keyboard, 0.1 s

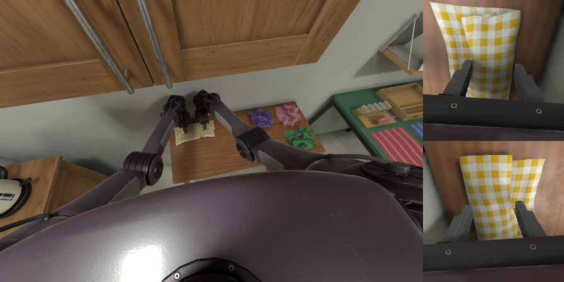R -46 719 482, 0 100 0, 20 0 -98, 59. L -159 719 460, 0 100 0, -20 0 98, 56. Base. Head -12 63. Camera 1528, 0 89 45, 100 0 0

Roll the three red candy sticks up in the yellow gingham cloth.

R> w1 x5 L> f1 w1 x4
